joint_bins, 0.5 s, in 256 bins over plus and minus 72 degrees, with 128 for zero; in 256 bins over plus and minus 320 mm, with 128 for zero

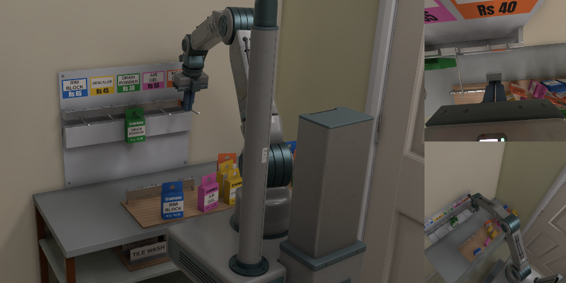R joints 18 33 5 82 -1 55 -8, 652 -149 273, 18 -1 -98, -9 -100 0, 3. Torso joints 533. Base. Camera -882 835 818, 76 -54 -34, -57 -82 3

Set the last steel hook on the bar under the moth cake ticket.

127 140 128 99 128 145 128 0 128 128 128 128
